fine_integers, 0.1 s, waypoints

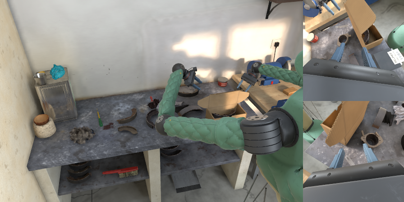R 865 -372 175, -20 72 -67, 85 47 25, 56. L 895 -2 287, -23 -72 -66, -71 59 -39, 51. Base. Camera -414 845 1209, 78 -28 -57, -36 -93 -4
86494,-37213,17473,-11242,-21781,-8057,5588,89464,-212,28744,8627,-23209,8814,5055,0,0,0

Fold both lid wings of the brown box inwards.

86467,-37227,17481,-11241,-21776,-8062,5588,92414,78,24578,7759,-22770,6771,5555,-1,2,-2
